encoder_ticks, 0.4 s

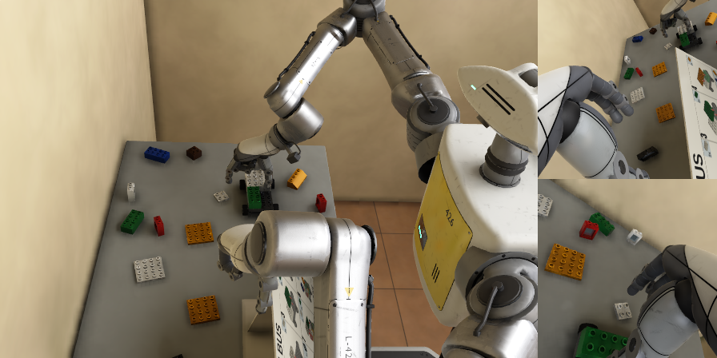R joints 74 96 -86 136 -133 60 -95, 470 -351 100, 5 -2 -100, 98 -19 5, 53, tips 11 4 135, 16 98 136, 7 47 80, -11 43 71. L joints 61 60 -8 132 105 -97 20, 479 181 370, 0 1 -100, -45 89 0, 67, tips 12 -9 134, 25 -92 136, 7 -92 135, -11 -43 71. Torso joints 615. Base. Camera 511 738 1076, -6 -75 -66, -100 3 6
2896,3141,1073,3593,534,2729,964,53,11,4,135,16,98,136,7,47,80,-11,43,71,2743,2728,1953,3547,3244,945,2278,67,12,-9,134,25,-92,136,7,-92,135,-11,-43,71,615,0,0,2048

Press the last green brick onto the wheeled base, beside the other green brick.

2894,3009,1110,3541,496,2927,1166,37,11,2,133,17,99,135,7,47,81,-10,43,71,2742,2728,1953,3548,3245,946,2279,67,11,-9,134,25,-92,136,7,-92,135,-11,-43,71,615,0,0,2048
